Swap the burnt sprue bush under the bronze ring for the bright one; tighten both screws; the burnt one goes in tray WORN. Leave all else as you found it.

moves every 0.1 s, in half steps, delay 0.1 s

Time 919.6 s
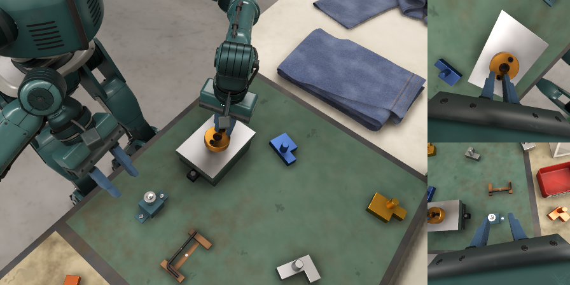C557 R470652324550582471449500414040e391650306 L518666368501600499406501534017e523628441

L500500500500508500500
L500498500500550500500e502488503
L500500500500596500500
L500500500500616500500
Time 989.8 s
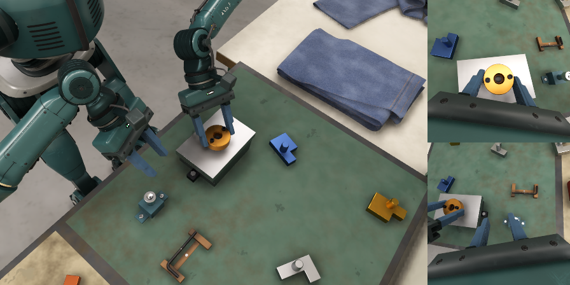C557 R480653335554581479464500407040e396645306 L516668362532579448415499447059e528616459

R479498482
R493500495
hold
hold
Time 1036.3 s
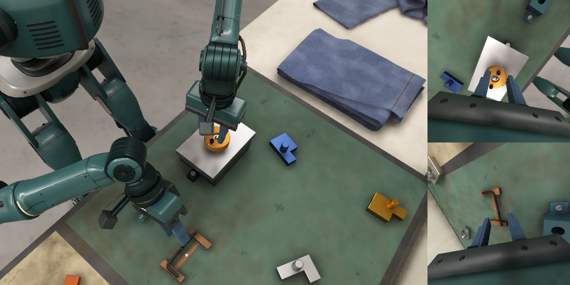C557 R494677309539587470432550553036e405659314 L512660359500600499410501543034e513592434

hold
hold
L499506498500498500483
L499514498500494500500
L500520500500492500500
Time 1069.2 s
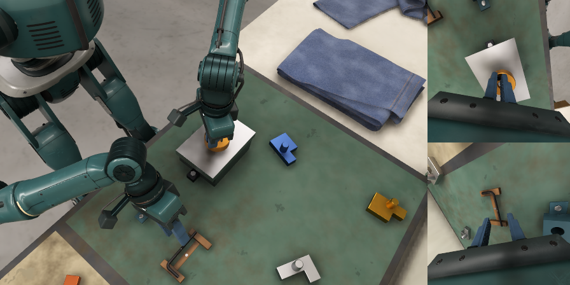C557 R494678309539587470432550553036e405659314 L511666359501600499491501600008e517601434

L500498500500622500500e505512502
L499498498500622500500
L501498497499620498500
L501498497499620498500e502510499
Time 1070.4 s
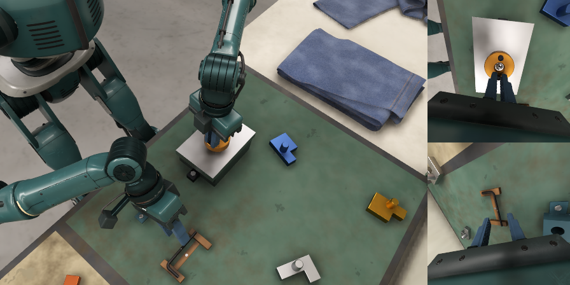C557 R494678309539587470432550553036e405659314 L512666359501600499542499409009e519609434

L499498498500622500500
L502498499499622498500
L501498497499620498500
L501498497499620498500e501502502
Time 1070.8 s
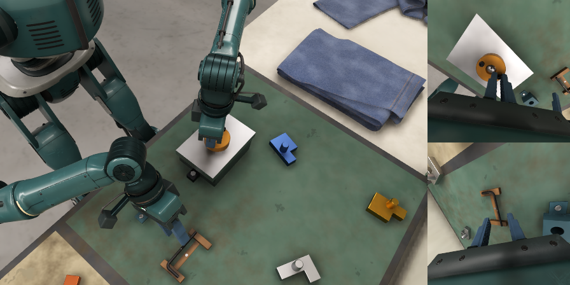C557 R494677309539587470432550553036e405659314 L512666359500600499454499411009e520611434

L499498498500622500500
L499498498500624500500
L499498498500614500510e501506502
L497498499500572500508
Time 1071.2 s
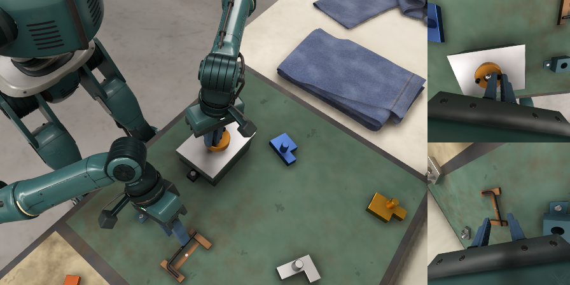C557 R494678309539587470432550553036e405659314 L512666359501600499405500469009e520612434

hold
L500502500500504500500
hold
hold
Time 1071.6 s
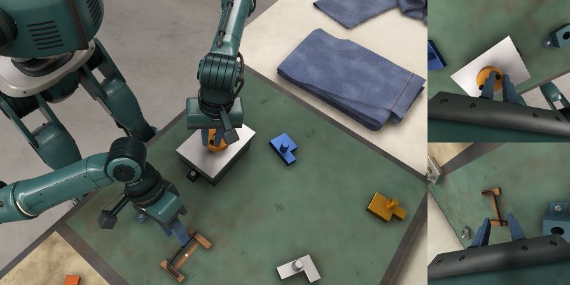C557 R494678309539587470432550553036e405659314 L511666359501600499400501490017e520612434

hold
L500498500498450501500
L500494500498400501500e499488503
L500490500500382500500
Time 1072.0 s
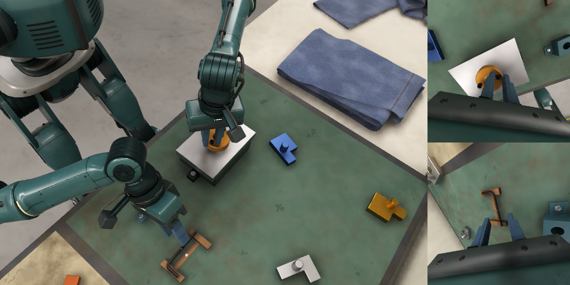C557 R494678309539587470432550553036e405659314 L512665359501600498416500446017e520612434

L500488500501380502500
L500488500499380503500e498488501
L500488500498380501500e498484501
L501492502500380500500e498486501
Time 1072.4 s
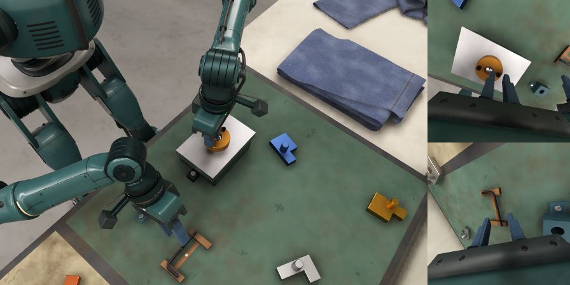C557 R494677309540587470432550553036e405659314 L511662359500600498489498401017e519609434

L502496503500380500500e499488503
L507500508501380502500
L509500511499380503500e503492510
L511500515498380501500e503486514
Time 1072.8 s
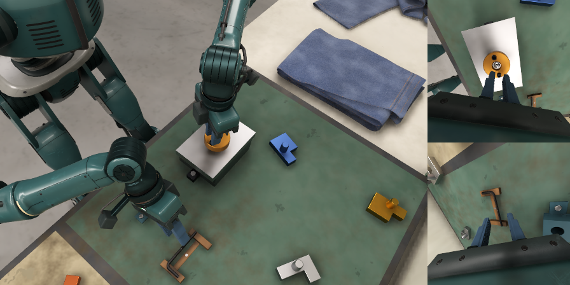C557 R494678309539587470432550553036e405659314 L513662361500600498570499429017e520607436

L512500516500380500500e503486514
L515500519501380502500e504488516
L515500519499380503500e505486520
L514500517498382501500
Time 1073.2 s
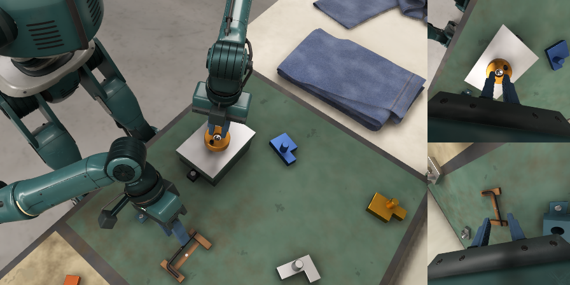C557 R494678309539587470432550553036e405659314 L516662365500600498600500510017e521604439

L512500516500382500500
L510500513501380502500e500488509
L509500511501378502500e498482508
L506502506500378500500e497484506
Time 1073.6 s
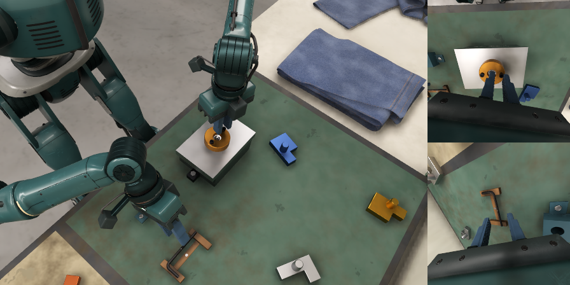C557 R494677309540587470432550553036e405659314 L518662367500600499564501577017e521601442

L502504503500380500500e497488502
L500508500498380501500
L500510500498380501500
L500512500500380500500e494486497
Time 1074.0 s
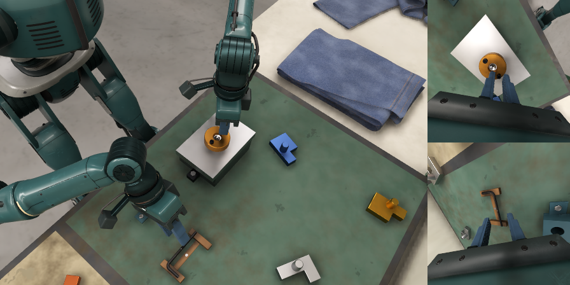C557 R494678309539587470432550553036e405659314 L518664367501600499470501595017e520599442

L500510500500380500500e493482495
L500508500498380501500e494484497
L500506500498388501483e494486497
L500504500500430500500
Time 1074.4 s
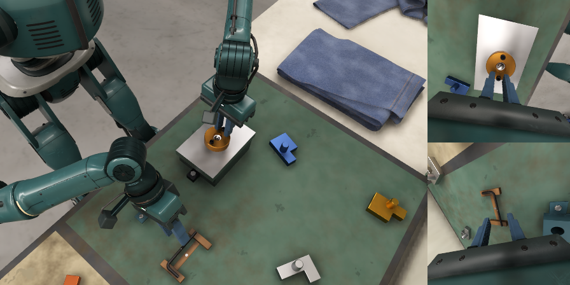C557 R494678309539587470432550553036e405659314 L518666367501600499412501548012e519596441

L500500500500474500500
hold
L498500501
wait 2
L498500501500550500500
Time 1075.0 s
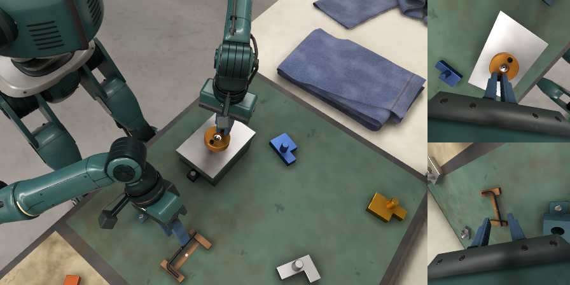C557 R494678309539587470432550553036e405659314 L518666367501600499407501538009e519595441

L498500501500600500500e506514503
L498500501502620499500
L498500501502620499500
L500500500500620500500e506514503
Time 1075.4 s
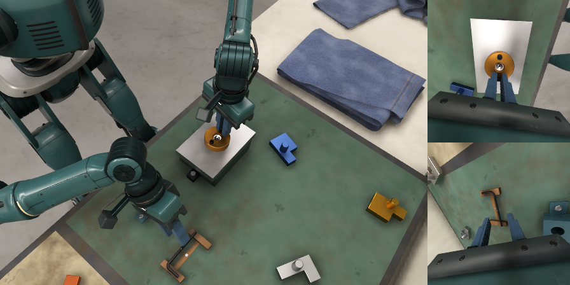C557 R494678309539587470432550553036e405659314 L518666367501600499463502593009e520599442

L500500500500620500500
L500500500502620499500
L499500498502620499500e504516500
L499500498500620500500
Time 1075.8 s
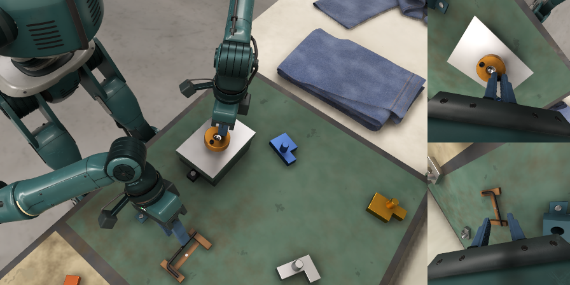C557 R494677309539587470432550553036e405659314 L518666368501600499548500587009e521602442

L499500498500618500500
L499498498500620500500e503510501
L499498498500620500500
L498498497499618498500
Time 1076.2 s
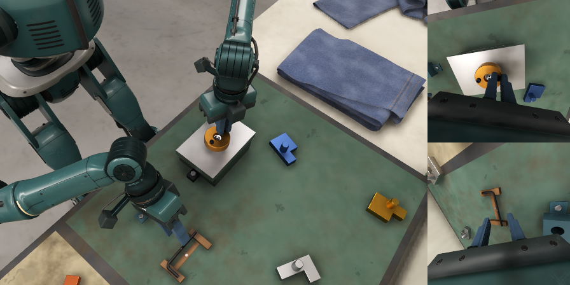C557 R494678309539587470432550553036e405659314 L518666368500600499598500518009e522605443

L498498497499620498500e502508499
L498498497500620500500
L498498497500620500500
L496498497499622498500e502508499
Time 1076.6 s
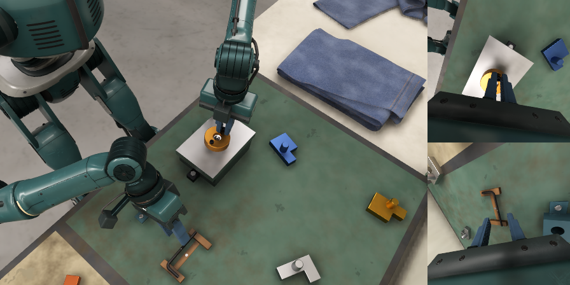C557 R494677309539587470432550553036e405659314 L519666368500600499576499436009e523608443

L496498497499620498500
L496498497500620500500e501506502
L496498497500620500500
L496498497500622500500e501506502
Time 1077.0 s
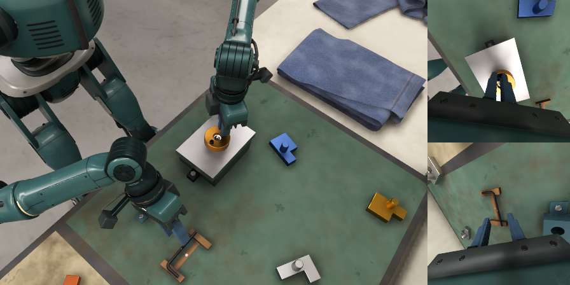C557 R494678309539587470432550553036e405659314 L519666368501600499498499400009e523610443

L496498497500620500500
L496498497500620500500
L497498499500620500500e501506502
L497498499500620500500
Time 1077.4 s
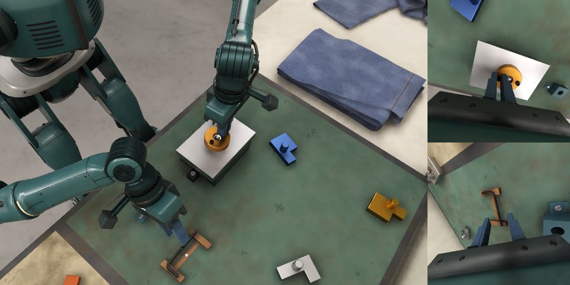C557 R494678309539587470432550553036e405659314 L519666367500600499421500438009e523611443

L497498499500612500510
L497498499500572500508
L497498499500526500500
hold
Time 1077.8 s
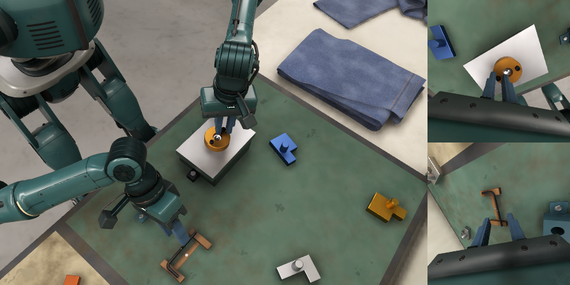C557 R494677309540587470432550553036e405659314 L518666367500600499401500487017e524613443

L500500500500492500500e499494498
L500500500500450500500e499490503
L500500500500404500500
L500500500500382500500e498490501
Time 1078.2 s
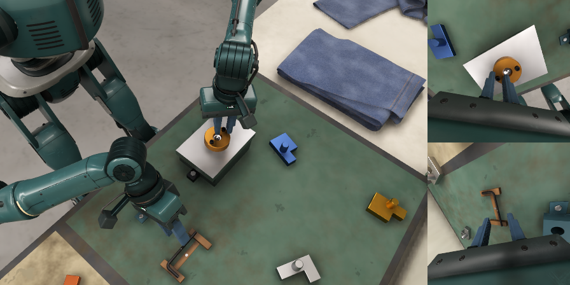C557 R494677309540587470432550553036e405659314 L518666367500600499411500454017e523612443

L500500500498378501500
L500498500498378501500
L501500502499380503500e499490503
L500500500501378502500
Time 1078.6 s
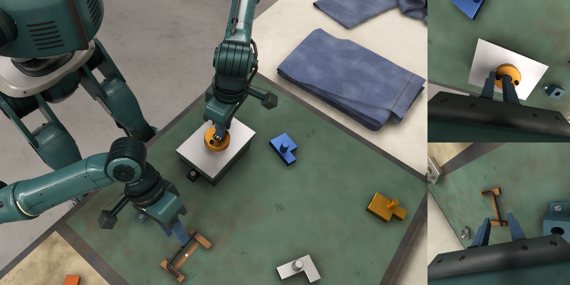C557 R494677309539587470432550553036e405659314 L518666367500600498480498402017e523610443

L500500500500378500500
L500500500500378500500e497488499
L503500501500380500500
L500500500499380503500
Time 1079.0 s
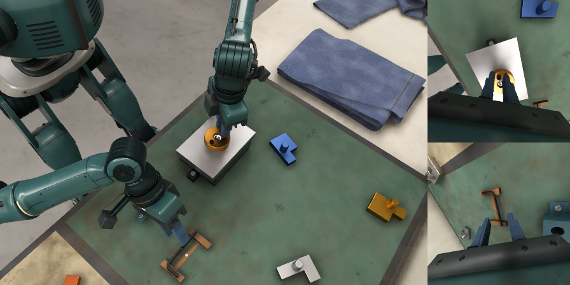C557 R494678309539587470432550553036e405659314 L518666367501600499565498424017e523608443

L500500500499380503500e498490501
L500500500500378500500
L500498500500378500500
L498502501498378501500e497488499
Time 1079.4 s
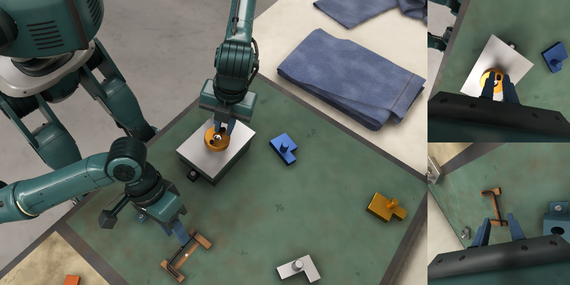C557 R494677309540587470432550553036e405659314 L518666367501600499600499503017e522606442

L500500500498380501500
L500500500501380502500e494484494
L500500500499378503500
L500500500498380501500
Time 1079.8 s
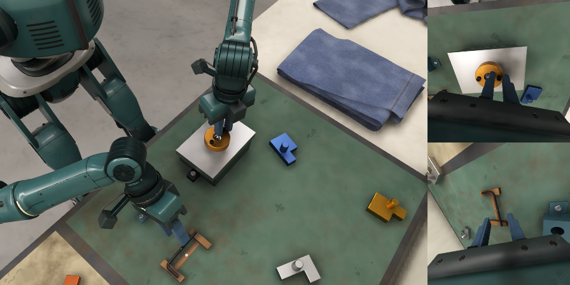C557 R494678309539587470432550553036e405659314 L518666367500600499560501580017e521603442

L500500500500378500500e495484498
L500500500501380502500
L500500500500378500500e494482497
L500500500500378500500
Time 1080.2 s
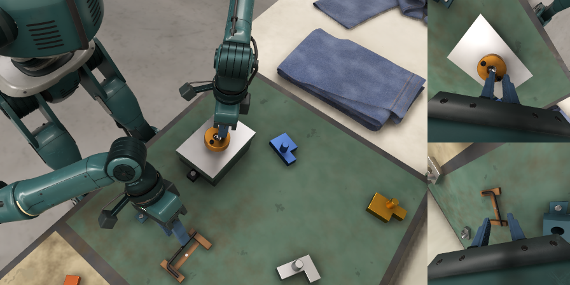C557 R494678309540587470432550553036e405659314 L518666367500600499486501599017e520600442

L500500500498378501500e493482495
L500500500498378501500
L500500500500388500483
L500500500500430500500
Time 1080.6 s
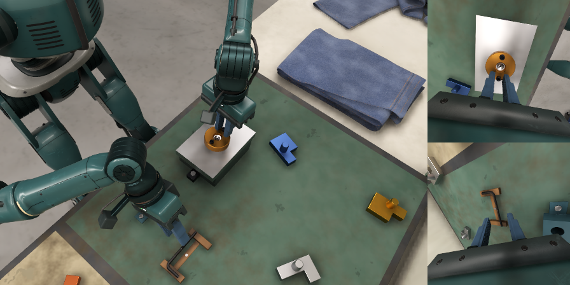C557 R494678309539587470432550553036e405659314 L518666367500600499410501543015e519596441

L500500500500474500500
hold
hold
hold
L498500501500550500500e501502502
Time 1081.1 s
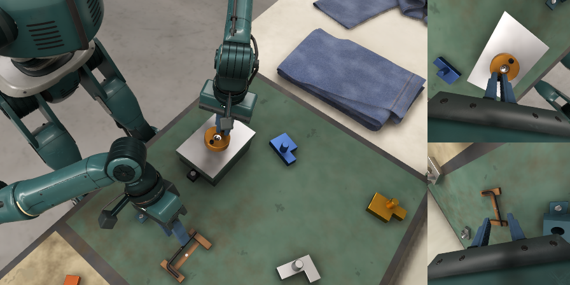C557 R494678309539587470432550553036e405659314 L518666367501600499405501532008e519596441

L498500501500600500500
L498500501500618500500
L498500501500620500500e506514503
L500500500502620499500
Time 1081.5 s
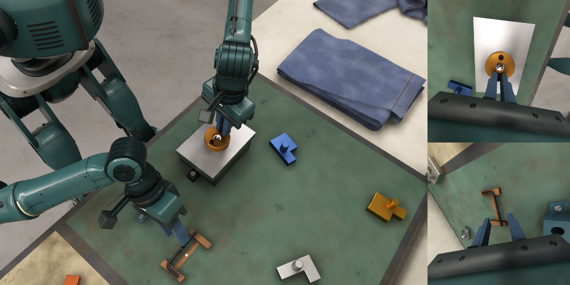C557 R494678309539587470432550553036e405659314 L518666367500600499447501585008e520599442

L500500500502620499500
L500498500500622500500e505514502
L500498500500622500500
L499498498500620500500
